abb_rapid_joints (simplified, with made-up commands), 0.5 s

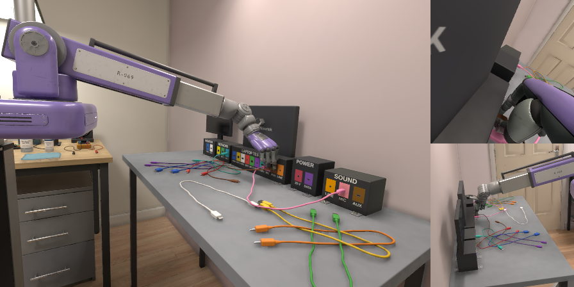R joints -4 77 147 -42 -64 101, 743 -66 55, 24 0 -97, 20 -98 5, 0, tips 13 40 121, 16 61 122, 7 32 70, -8 29 64, -17 31 57. Torso joints 682. Base. Camera 262 -756 248, 35 93 -14, 94 -34 5
MoveAbsJ [-3.7,77.0,146.7,-42.4,-64.3,101.3], v10, fine, tool0;
g_MoveTo 0.0;
Set_thumb [12.6,39.5,120.7];
Set_index [15.9,60.6,122.0];
Set_middle [7.1,32.3,69.8];
Set_ring [-7.8,29.0,64.1];
Set_little [-17.2,31.1,56.9];
Set_torso [682.2];
Set_base [0.0,0.0,0.0];

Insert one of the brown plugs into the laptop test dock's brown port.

MoveAbsJ [-3.6,76.7,138.6,-42.4,-63.7,101.3], v80, fine, tool0;
g_MoveTo 0.5;
Set_thumb [20.7,54.1,114.1];
Set_index [19.2,43.5,116.2];
Set_middle [7.1,32.3,70.2];
Set_ring [-8.1,29.1,63.6];
Set_little [-16.2,31.3,57.4];
Set_base [0.2,0.0,0.0];
